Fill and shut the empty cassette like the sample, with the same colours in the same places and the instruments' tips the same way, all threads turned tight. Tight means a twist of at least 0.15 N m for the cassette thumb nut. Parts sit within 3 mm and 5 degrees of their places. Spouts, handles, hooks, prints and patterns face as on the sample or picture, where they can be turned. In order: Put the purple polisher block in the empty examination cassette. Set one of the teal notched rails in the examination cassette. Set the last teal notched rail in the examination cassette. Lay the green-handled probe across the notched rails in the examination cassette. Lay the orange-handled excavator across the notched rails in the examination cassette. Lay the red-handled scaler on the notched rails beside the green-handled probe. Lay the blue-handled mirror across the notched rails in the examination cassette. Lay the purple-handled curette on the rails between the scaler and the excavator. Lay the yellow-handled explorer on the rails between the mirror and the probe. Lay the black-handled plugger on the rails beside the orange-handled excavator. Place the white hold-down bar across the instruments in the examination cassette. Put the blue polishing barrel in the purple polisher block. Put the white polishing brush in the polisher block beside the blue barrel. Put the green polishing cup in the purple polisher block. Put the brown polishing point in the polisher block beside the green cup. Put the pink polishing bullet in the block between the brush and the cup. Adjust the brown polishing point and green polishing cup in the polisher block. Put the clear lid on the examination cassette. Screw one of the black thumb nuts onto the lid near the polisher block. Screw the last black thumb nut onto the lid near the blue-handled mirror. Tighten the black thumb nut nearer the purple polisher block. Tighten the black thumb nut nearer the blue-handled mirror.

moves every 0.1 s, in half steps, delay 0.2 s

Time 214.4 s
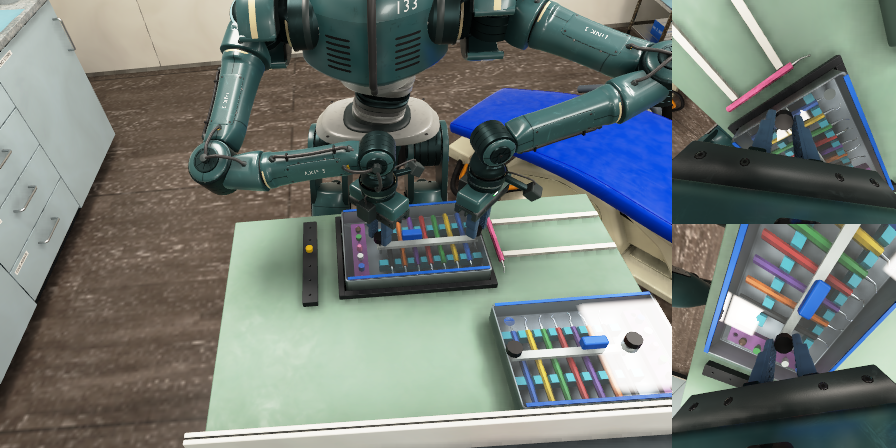C546 R507685417501600501569500427024e433641427 L555685418500600500424500435024e626614435

L502500501500584500500
L502500501500572500500
L502500501500544500500
L502500501500518500500
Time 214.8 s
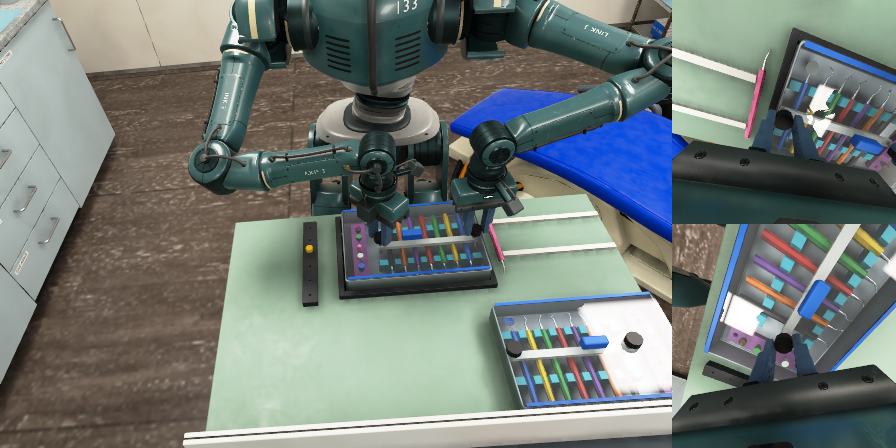C546 R507685417501600501569500427024e433641427 L555685418500600500400500494024e626612434

hold
hold
R500500500500502500510 L502500501500500500510
R500500500500502500508 L502500501500500500508
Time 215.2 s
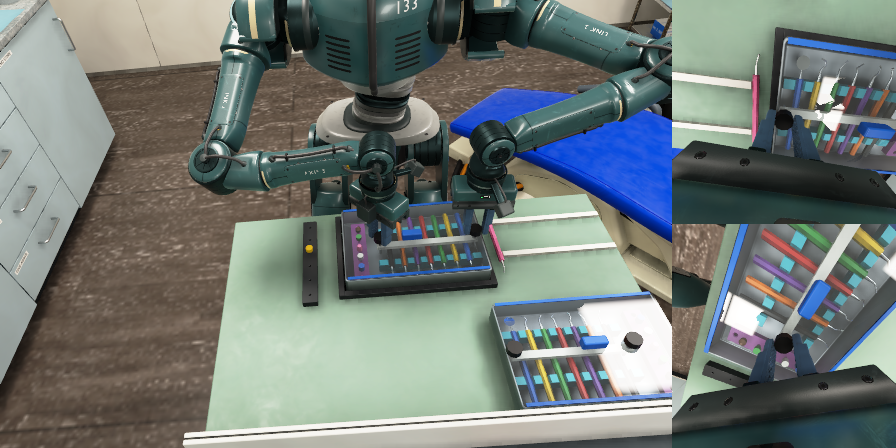C546 R507685417501600501569500427024e433641427 L555685418500600500400500507024e626612434

hold
hold
hold
hold
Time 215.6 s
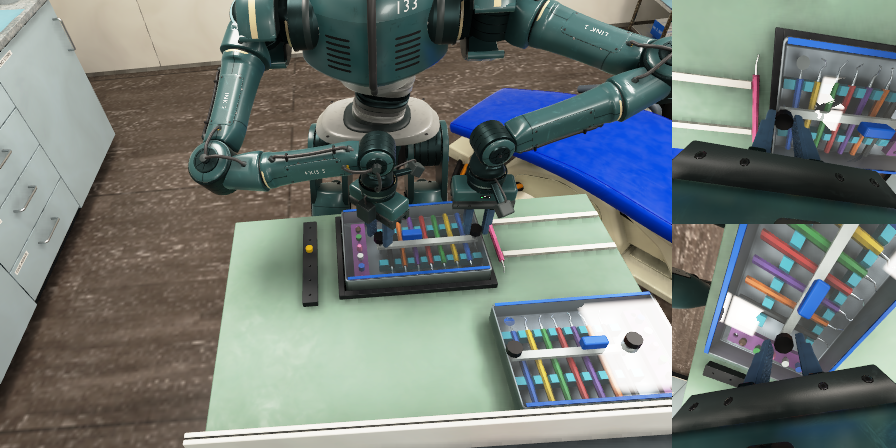C546 R506685417501600501568500427032e433641427 L555685418500600500400500507024e626612434

R500498500 L500498500
R500488500 L500488500
R500476500500496500500 L503472500
R497460500500474500500e495462481 L514448498
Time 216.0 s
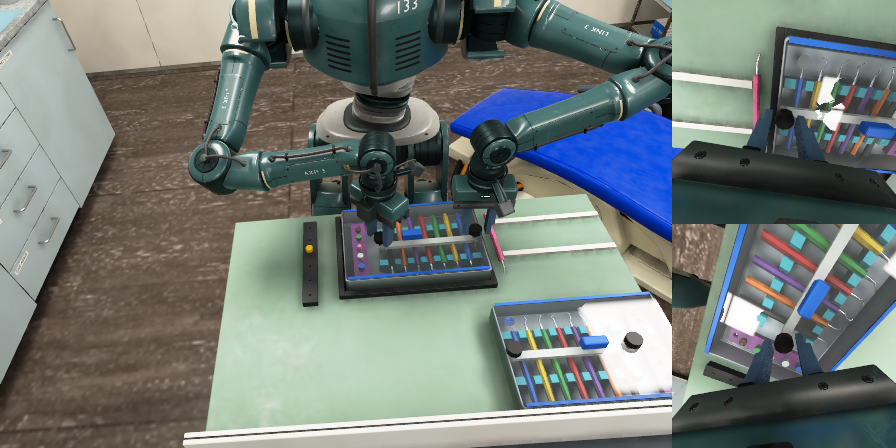C546 R506685417501600501568500427032e433641427 L555685418500600500400500507032e626611434

R492450501500448500500e488438473 L528428496
R487454500500424500500e484442478 L552422495
R484466501500410500500 L570428494
R484472501500404500500 L573442493
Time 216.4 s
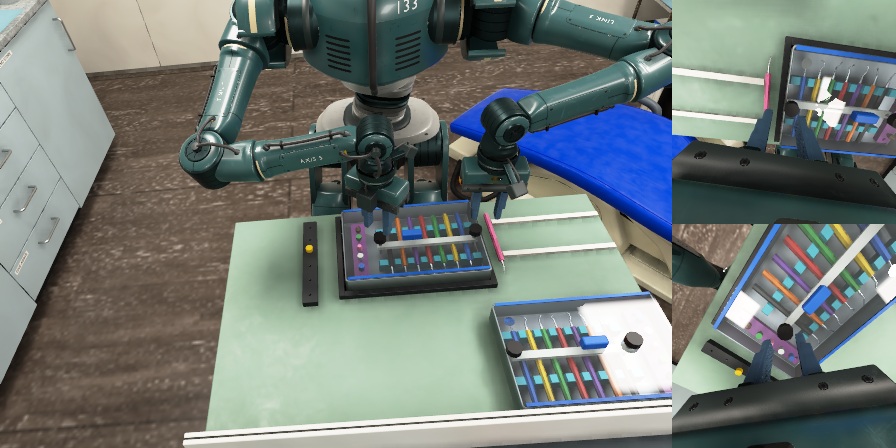C546 R505676417501600501585500448032e432634424 L560672418500600500400500507032e629607438

R486476499500402500500 L565460494
R484480501500402500500 L541492496
R484480501500402500500 L515516497
R484480501502402501500 L503518500
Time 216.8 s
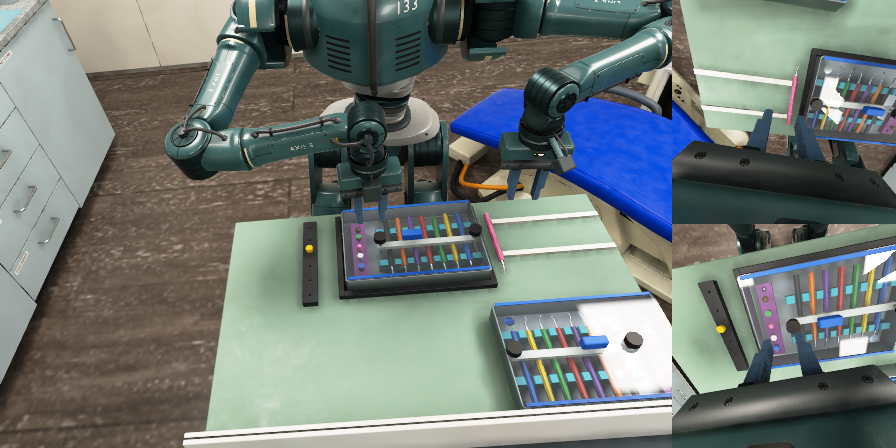C546 R502670417501600501598499517032e428626422 L575661417499600500400499507032e638603454

R484480498500402500500 L500506500
R486480499500402500500
R484484501500402500500
R486496499500410500500
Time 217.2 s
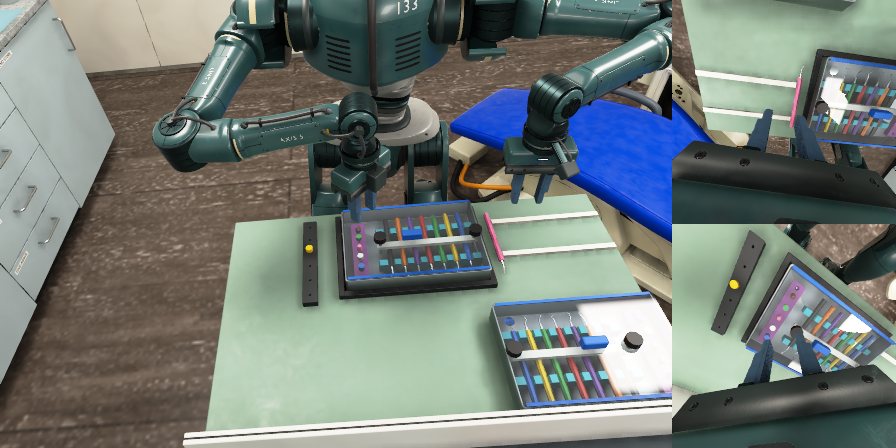C546 R499665417500600501561499579032e425621421 L575664417500600500400500507032e639603455

R489506501500424500500
R493516502500450500500
R496522499500476500500
R498516499
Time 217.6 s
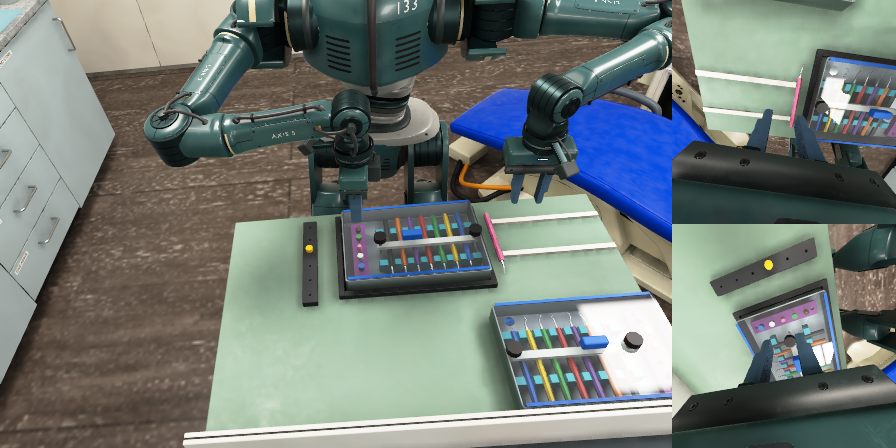C546 R496665417500600501504499600032e422618422 L575664417500600500400500507032e639603455

hold
hold
hold
hold
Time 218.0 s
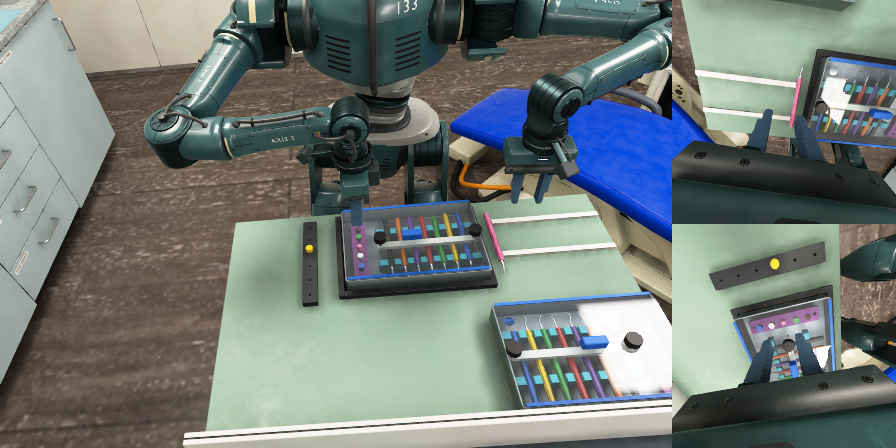C546 R496667417500600501498499600032e421619423 L575664417500600500400500507032e639603455

hold
hold
hold
hold
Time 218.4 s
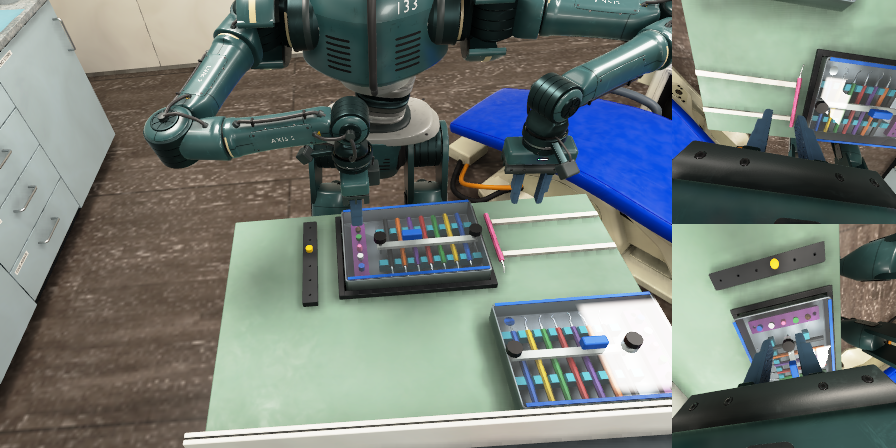C546 R496667417500600501498499600032e421619423 L575664417500600500400500507032e639603455

hold
hold
hold
hold
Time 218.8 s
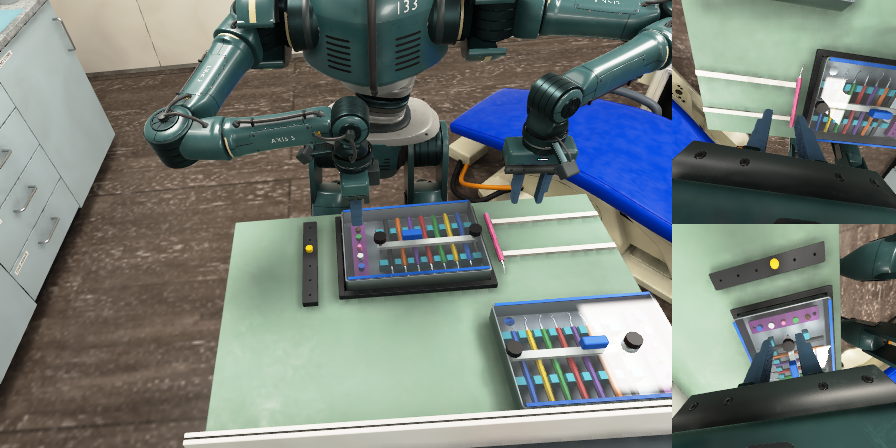C546 R496667417500600501498499600032e421619423 L575664417500600500400500507032e639603455

done
